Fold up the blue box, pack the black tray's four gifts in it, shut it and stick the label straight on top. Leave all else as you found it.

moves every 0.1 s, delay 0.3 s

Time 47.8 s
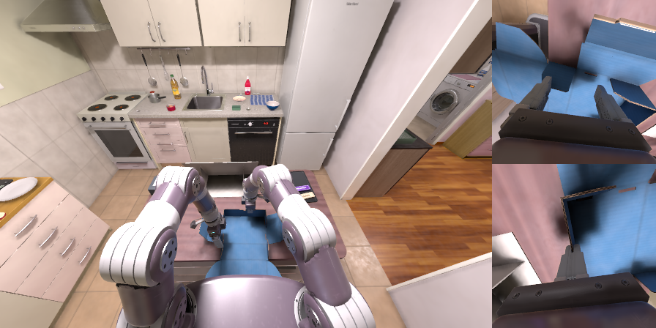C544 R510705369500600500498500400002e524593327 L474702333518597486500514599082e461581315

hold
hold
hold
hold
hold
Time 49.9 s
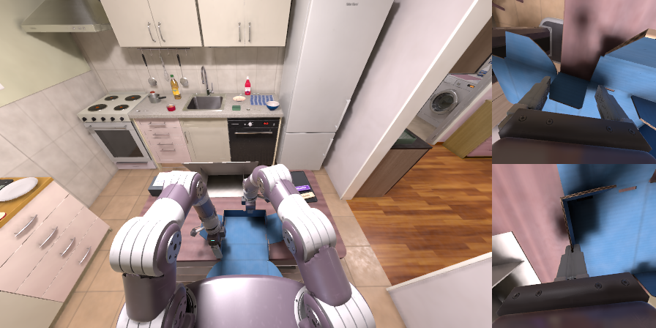C544 R509705370500600501499501400003e524593328 L473710324518595474502526597083e461589319

hold
hold
hold
L500498512503499500500
L500495515502499500500
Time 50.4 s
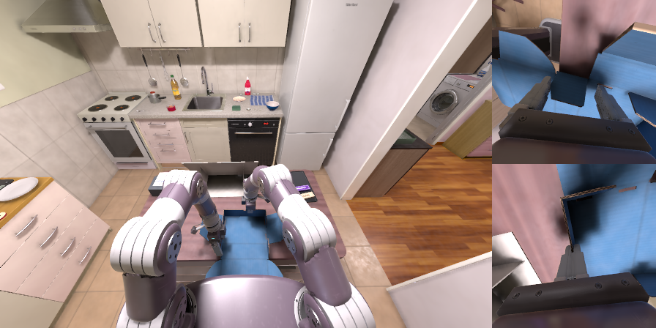C544 R509705370500600501499501400002e524593328 L473709325517595474502526597084e461588320

L500493518
L500493519504500500496
L500492520
L500492519504499500493
L500492518
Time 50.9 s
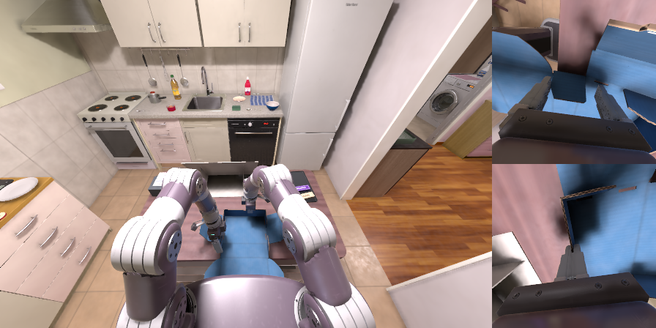C544 R509705370500600501498501400003e524593328 L473706328517595472502528596083e460587320

L500494516504500500500
L500497512
hold
hold
hold
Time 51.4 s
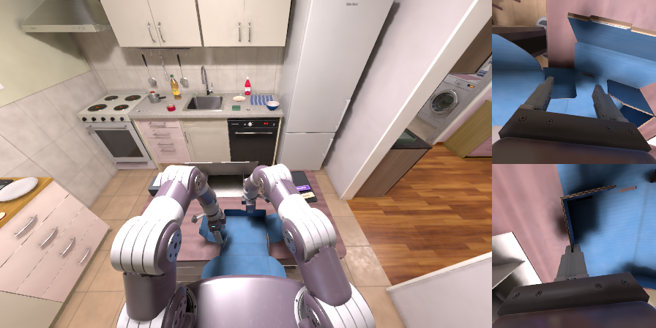C544 R509705369499600500499500400003e524593328 L473703336517595476502524597074e460585320

hold
hold
L501492495502501504508
L503486488504502508513
L504490475505502512500
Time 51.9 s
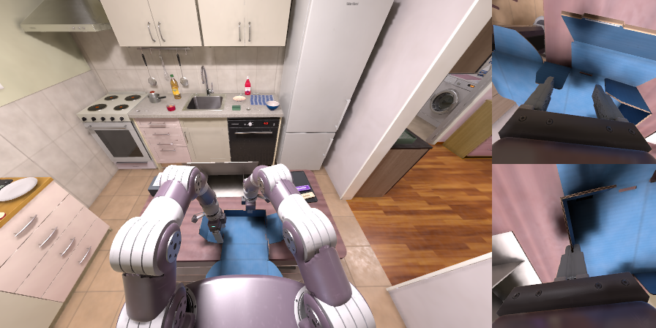C544 R509705369499600501499501400003e524593327 L474702336518596477502523597074e460584319

L504500465505503514500
L504513472504502511500
L503523485503501505500
L501524495502500501500
L500519500502500500500
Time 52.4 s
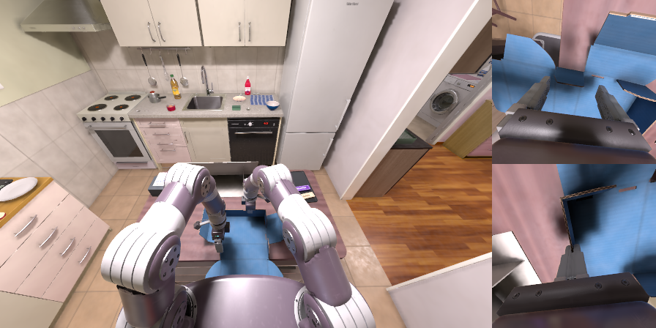C544 R509705369500600501499501400002e524593327 L475700325499599484502516599087e468577313

L500510503
L500503506501500500500
L500497508
L499494507500500500500
L499491510499500500500
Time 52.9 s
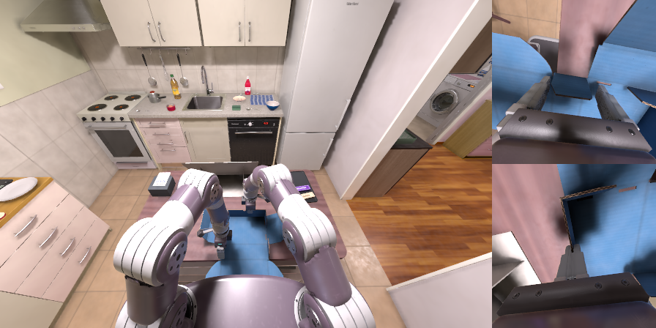C544 R509705369500600500499500400003e524593327 L475710324496599487502513599087e472585315

L499490512498500500500
L500493509498500500500
hold
hold
hold
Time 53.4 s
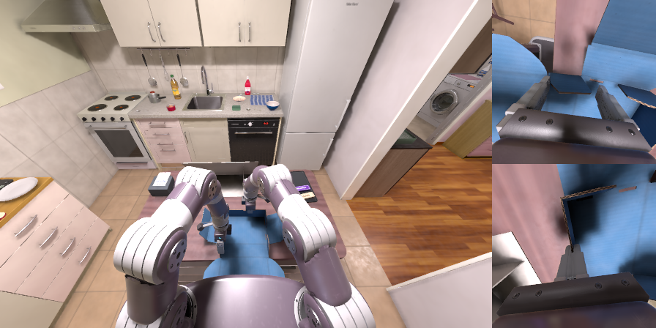C544 R509705369500600500499500400003e524593328 L475706328496599484502516599088e471583316

L498496505502500498500
L497491509502499496493
L497489513
L498490516503500499500
L499492518505500500493
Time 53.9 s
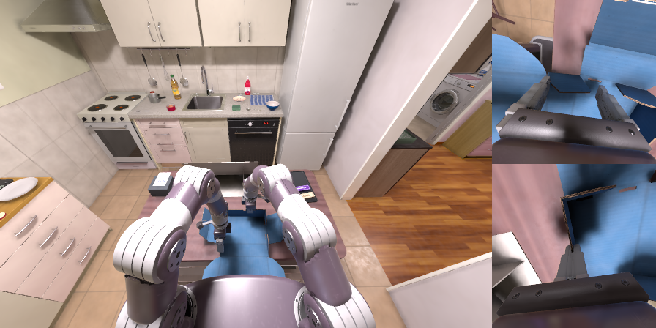C544 R509705369500600501499501400003e524593328 L474705329498599484502516599088e470583317

L500494518506500500500
L500497513505500500497
hold
hold
hold
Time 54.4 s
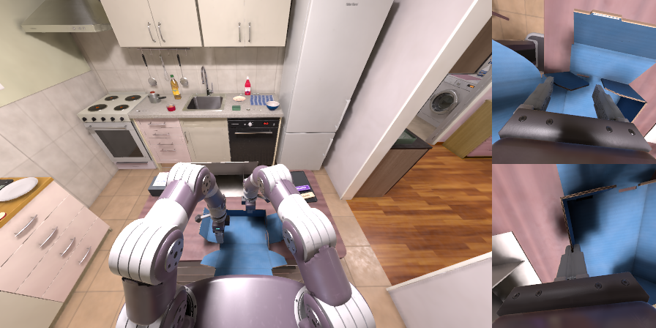C544 R509705370499600501499501400003e524593328 L473700337500599488501512599073e467580317

L500500511504501500500
L499500519506501500497
L499502522506500499500
L500504520506500499500
L500505519506500500500
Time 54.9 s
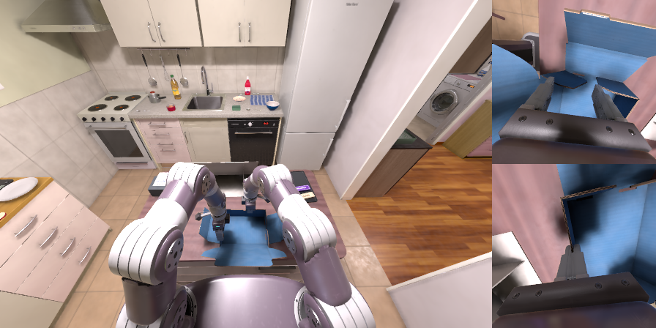C544 R509705370499600501499501400003e524593328 L473700340500600490502510600070e467579317

L500506518506500500493
L500505512505500500500
hold
L500505503501500500497
L500505501501500500493
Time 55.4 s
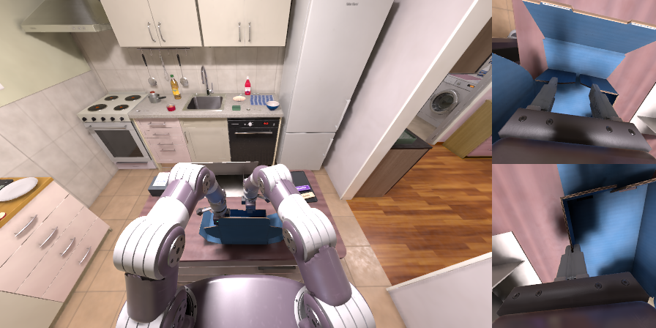C544 R509705370499600501498501400003e524593328 L473701348500600498502502600061e467582319

hold
L500505499500500500495
hold
L500504498499500500500
hold
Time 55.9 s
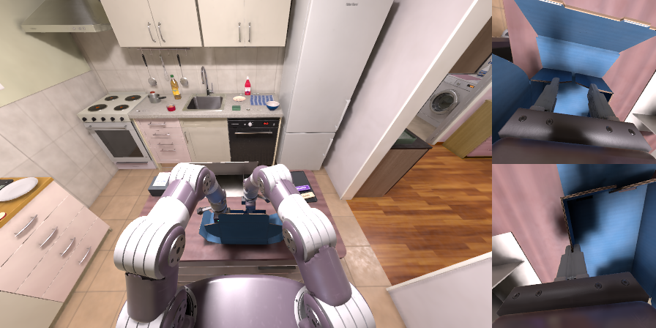C544 R509705369499600500498500400003e524593328 L473701351500600501502499600050e467582319

hold
R500500500500498500500 L500503498
R500499499500497500500 L500501497
R501498492 L500501490
R501498483 L500501482
R501499475499497499500 L499502474
R500500469 L499503469
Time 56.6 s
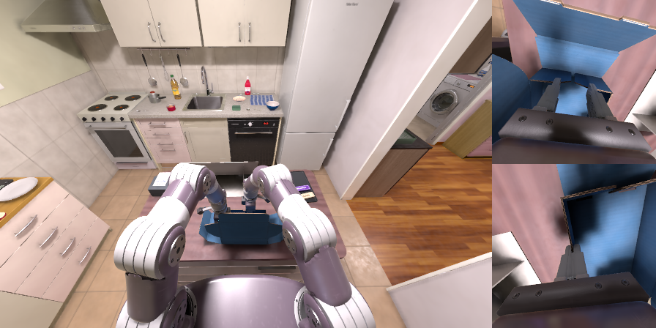C544 R509705369499600500499500400003e524593327 L474701350500600501502499600050e467582318

R499499470 L499503471
R499500473 L499505475
R500501482497498499500 L500507484
R500502490497498499500 L500508490
L499509492
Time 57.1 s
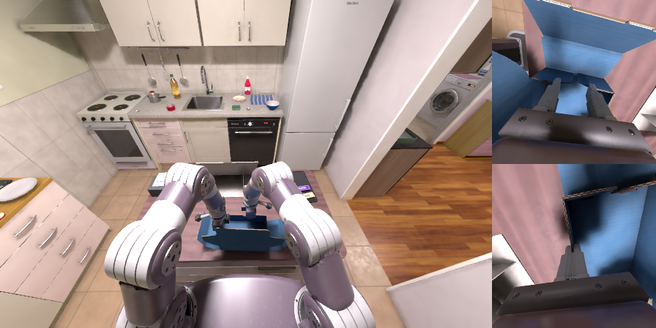C544 R509704359499600503498503400003e522587323 L473700340500600500502500600050e467578313

R498501493498497499500
hold
hold
R499501496498498499500 L497508495500501500500
R499501499498500499500 L497508499500502500500
